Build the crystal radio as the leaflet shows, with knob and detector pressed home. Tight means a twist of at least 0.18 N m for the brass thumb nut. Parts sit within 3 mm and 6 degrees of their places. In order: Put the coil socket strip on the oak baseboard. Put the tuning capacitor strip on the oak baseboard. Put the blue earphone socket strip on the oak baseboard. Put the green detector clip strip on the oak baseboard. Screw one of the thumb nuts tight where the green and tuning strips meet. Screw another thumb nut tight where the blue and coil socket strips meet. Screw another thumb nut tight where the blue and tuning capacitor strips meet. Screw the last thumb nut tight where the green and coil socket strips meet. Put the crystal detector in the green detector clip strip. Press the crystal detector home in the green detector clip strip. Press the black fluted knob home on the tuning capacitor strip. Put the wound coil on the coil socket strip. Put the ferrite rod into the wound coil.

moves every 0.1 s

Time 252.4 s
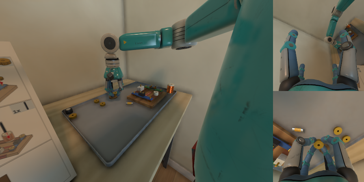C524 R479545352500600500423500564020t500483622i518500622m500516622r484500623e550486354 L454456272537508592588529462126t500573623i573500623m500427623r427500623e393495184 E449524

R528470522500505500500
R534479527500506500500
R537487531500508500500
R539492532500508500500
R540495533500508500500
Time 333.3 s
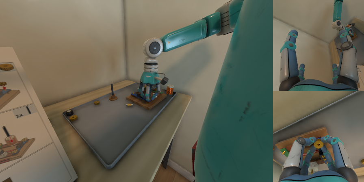C524 R518551347500600500404500529020t500483623i517500623m500517623r483500623e587472347 L454459272537508592588529462126t500573623i573500623m500427623r427500623e393498183 E449524

R500499500500510500500t500517490i478500486m500476485r523500486
R500498500500531500500t500516491i479500487m500477486
R500498500500547500500
R500498500500553500500
R500498500500554500500e500499500
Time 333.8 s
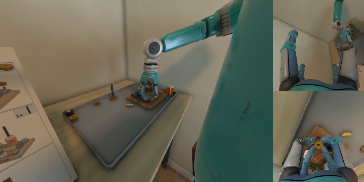C524 R518551347500600500445500584019t500484623i516500622m500517622r483500622e587473348 L454459272537508592588529462126t500573623i573500623m500427623r427500623e393498183 E449524

R500498500499554500500
R500498500500553500500
R501498500500553500500
R501498500500553501500
R501498500500555501500
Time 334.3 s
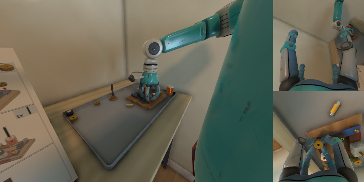C524 R518551347500600500540500592019t500484623i516500622m500517622r483500622e587474347 L454459272537508592588529462126t500573623i573500623m500427623r427500623e393498183 E449524

R501498499500554500500
R501498499500554500500
R500498499499553500500
R500498499499554500500e498499501
R500498499500543500500
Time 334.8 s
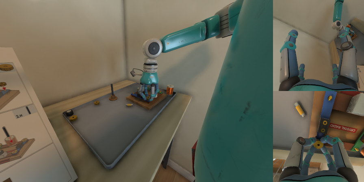C524 R518551347500600499598500518019t500484623i516500622m500517622r483500622e587475347 L454459272537508592588529462126t500573623i573500623m500427623r427500623e393498183 E449524

R500498499500523500500
hold
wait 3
R501498499
R501497498
hold
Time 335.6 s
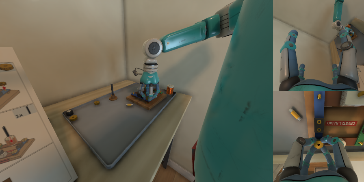C524 R518551347500600499600500506019t500484623i516500622m500517622r483500622e587474347 L454459272537508592588529462126t500573623i573500623m500427623r427500623e393498183 E449524

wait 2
R501499499t500521487i472500481m500471480r528500481
R501501499t500522486i470500479m500469479r530500479
R501503499500509500500m500469478
R501505500500527500500t500522486i470500478
R501505500500542500500
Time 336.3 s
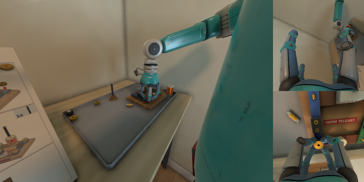C524 R518552347500600500599500489019t500484622i516500622m500516622r484500622e587475348 L454459272537508592588529462126t500573623i573500623m500427623r427500623e393498183 E449524

R501505499500547500500
R501505499499548500500
R501505499499548500500
R501505499499548500500
R501505499499548500500
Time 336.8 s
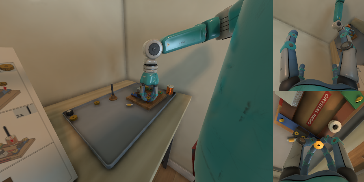C524 R518552347499600500556500417019t500484622i516500622m500516622r484500622e587476347 L454459272537508592588529462126t500573623i573500623m500427623r427500623e393498183 E449524

R501505499499545499500
R502505499499530499500
hold
R501505499500503500500
hold
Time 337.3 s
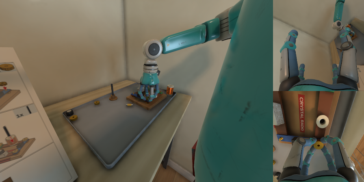C524 R518552347500600500517500401019t500485622i516500621m500517622r484500622e588477347 L454459272537508592588529462126t500573623i573500623m500427623r427500623e393498183 E449524

hold
hold
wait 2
R502505499499510500500
R502505499499525500500
R501505499499536499500
